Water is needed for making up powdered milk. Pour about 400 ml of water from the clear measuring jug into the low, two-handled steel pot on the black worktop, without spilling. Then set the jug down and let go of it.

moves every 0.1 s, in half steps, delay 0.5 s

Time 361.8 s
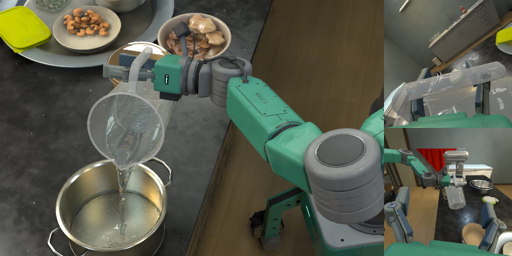C549 R511675546468507405408521532116e579658665 L461703470404506527527544586065e550672384

L510504519483500504500
L513504523476500505500
L515502526470500506500e481490529
L516502530468500507500
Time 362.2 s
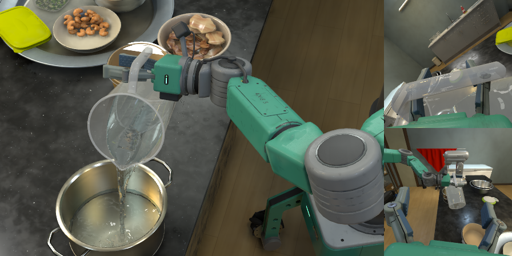C549 R511675546468507405408521532116e579658665 L461703471404506527526546585065e550672384

L518506531467500509500
L518506531467500509500
L516510528465500509500
L512506521465500509500
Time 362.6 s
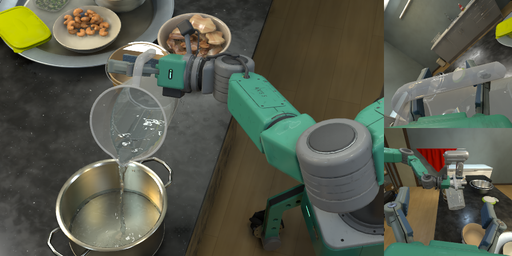C549 R511675546468507405408521532116e579658665 L463705475403506525524561576065e547671389

L508500510465500509500
L504492501465500509500
L504488499466500507500e492474517
L506494501470500506500e492482519
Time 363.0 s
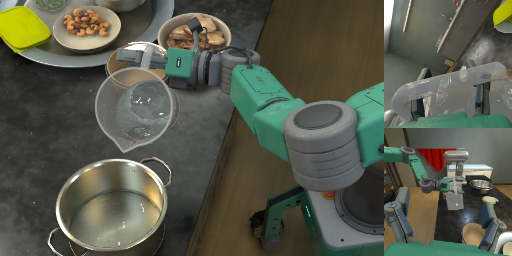C549 R511675546468507405408521532116e579658665 L466709483403504524517581555065e543668396

L508502508476500505500
L508506508483500502500
L505500505487500501500
L504496501
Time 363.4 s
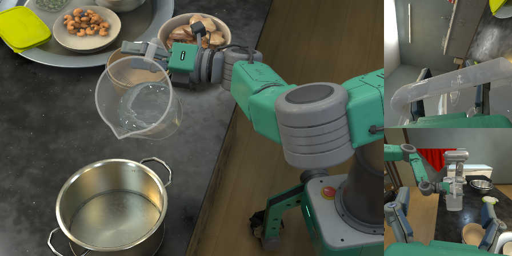C549 R511675546468507405408521532116e579658665 L467709484403503523512592537065e541664401

hold
hold
hold
hold
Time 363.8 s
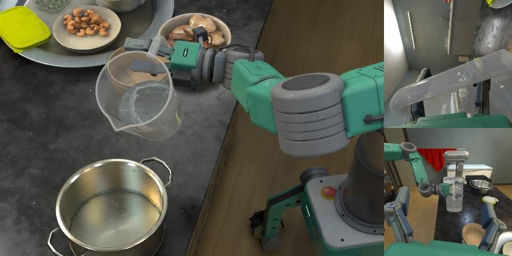C549 R511675547468507405408521532116e579658665 L467711485403503523509597524065e539663404

hold
hold
hold
hold
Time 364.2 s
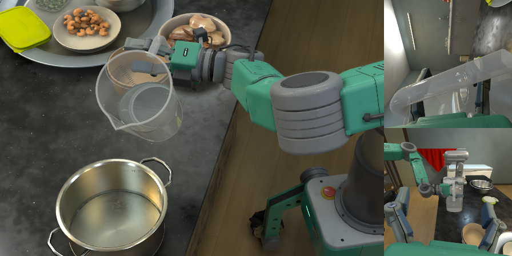C549 R511675546468507405408521532116e579658665 L467711486403503523509597525065e539663404

hold
hold
hold
hold
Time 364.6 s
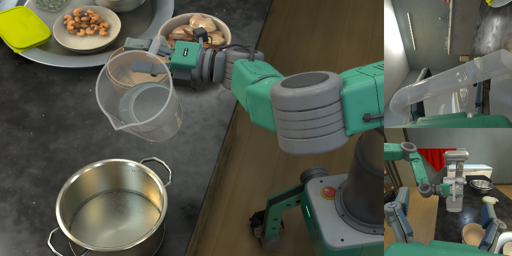C549 R511675546468507405408521532116e579658665 L467711486403503523509596525065e539663404

L504494499
L505496503494500501500
L507498506491500502500
L510502512487500503500
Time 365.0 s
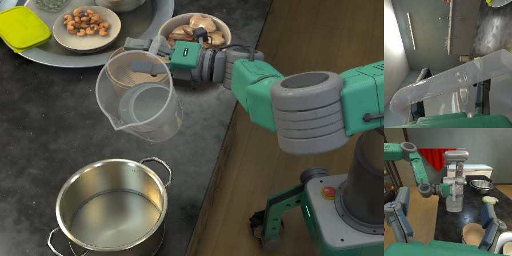C549 R511675546468507405408521532116e579658665 L467711486403503523509596525065e539663404

L512508519481500504500
L516516528474500505500
L518522531470498506500
L519528537468500507500e488512553
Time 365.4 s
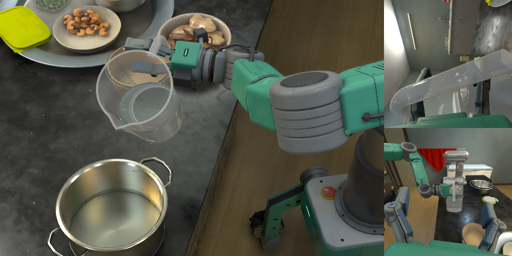C549 R511675546468507405408521532116e579658665 L468711487403502522507597522065e539663405

L518534539465500509500e491520551
L519538537466500507500e492524554
L519540533468500507500e495522550
L516538528472500506500
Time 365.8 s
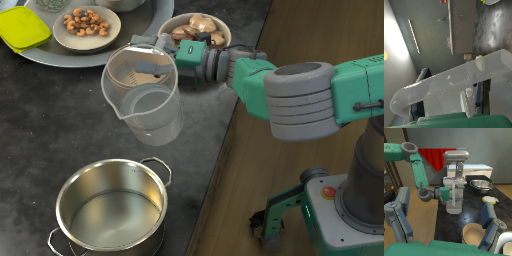C549 R511675546468507405408521532116e579658665 L470716492402501522503600507065e537664413

L514538519476500505500
L510534512483500502500
L507530506487500501500
L505522503
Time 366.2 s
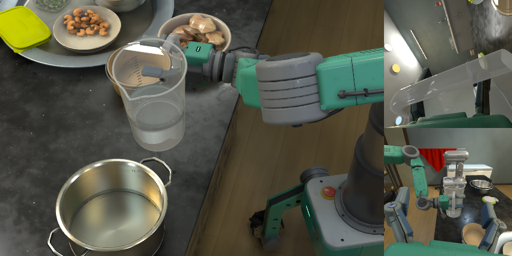C549 R511675547468507405408521532116e579659665 L474726501402499522496598483065e535670424

L504516499
L504512499497498497500
L504510499498498498500
L504508499500500498500
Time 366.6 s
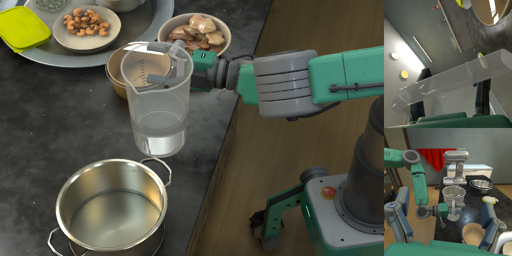C549 R511675547468507405408521532116e579658665 L475735504402498522493596475065e535676430

L504512499503502497500
L505512497503500497500
L504506499
hold
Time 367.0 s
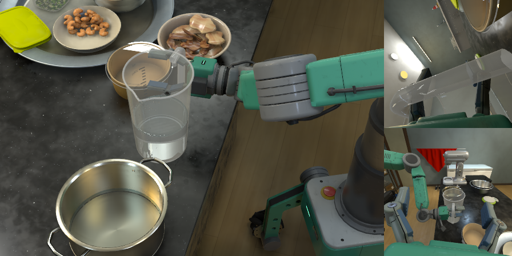C549 R511675547468507405408521532116e578658665 L475738504402499521494597476066e536679431

hold
L504502499504500499500
L506506499508500500500
L507508497513500499500
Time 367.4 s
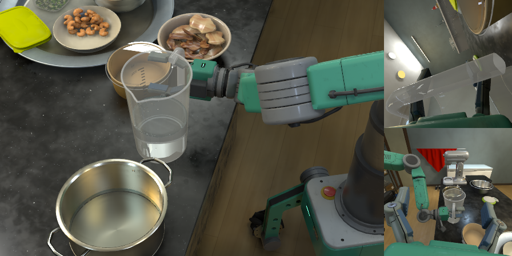C549 R511675547468507405408521532116e578658665 L475739503402500521495597478066e536680431

L507508497513500497500
L507508495515498497500
L507508495515498497500
L507506495513500499500
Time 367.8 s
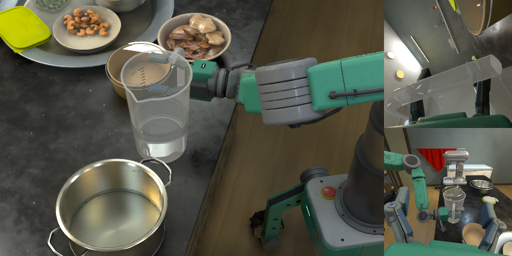C549 R511675547468507405408521532116e578658665 L475741504402500522496598482066e537681431

L507502495509500498500
L517500496504500499500
L530498492
L552498487
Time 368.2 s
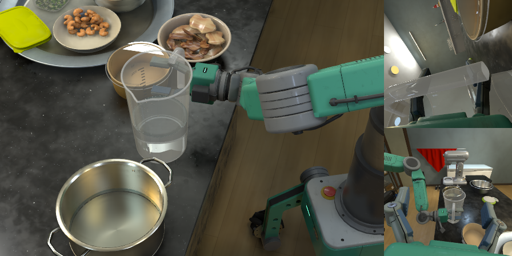C549 R511675547468507405408521532116e578658665 L476743503402500521499600493066e537685430

L569496484
L584494480
L593490477
L589466479
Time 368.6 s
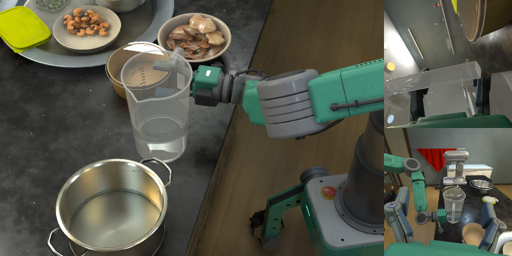C549 R511675547468507405408521532116e578658665 L481744502402500521499600495066e538686429

L578442482500500502534e503490470
L561430485e503486468
L548436486
L535448491
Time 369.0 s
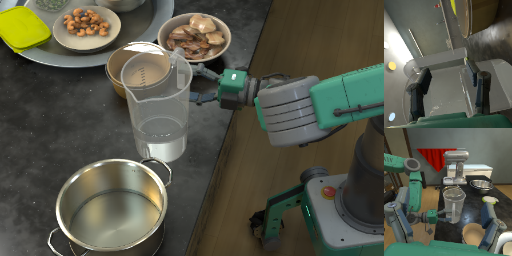C549 R511675547468507405408521532116e578658665 L499743498402501522500600496066e538686424

L524462495
L513478497
L507490497
hold
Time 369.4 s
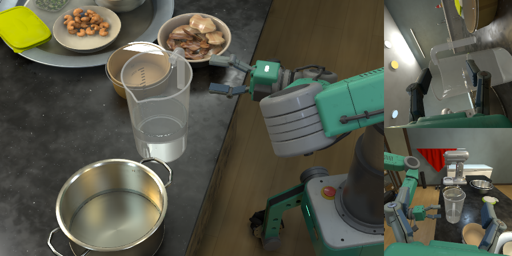C549 R511675547468507405408521532116e578658665 L511730495402501522500600495067e539683418

hold
hold
hold
hold
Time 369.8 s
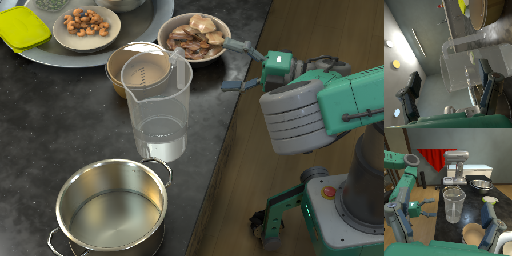C549 R511675547468507405408521532116e578658665 L513726495402500522499600495100e538681417

hold
hold
hold
hold
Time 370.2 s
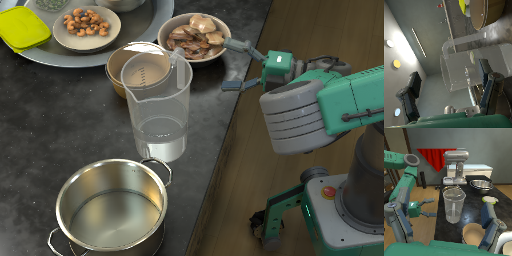C549 R511675547468507405408521532116e578658665 L513726495402500521499600495100e538681418

hold
hold
hold
hold
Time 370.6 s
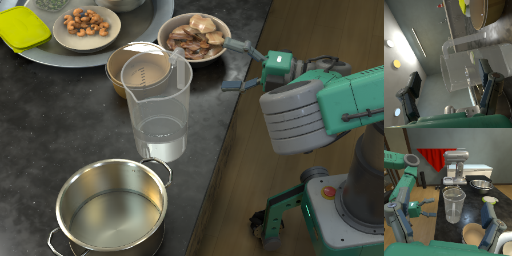C549 R511675547468507405408521532116e578658665 L513726495402500522499600495100e538681418

hold
hold
hold
hold
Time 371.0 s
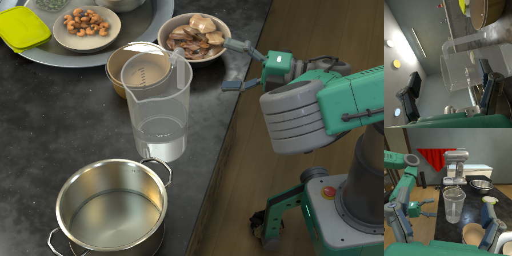C549 R511675547468507405408521532116e578658665 L513726495402500522499600495100e538681418

hold
hold
hold
hold
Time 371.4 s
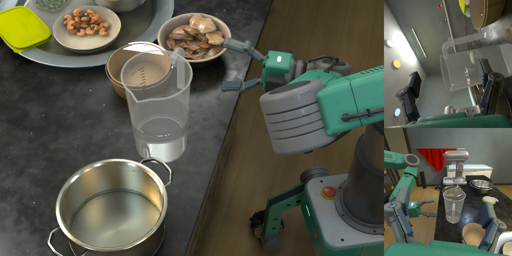C549 R511675547468507405408521532116e578658665 L513726495402500522499600495100e538681418

done
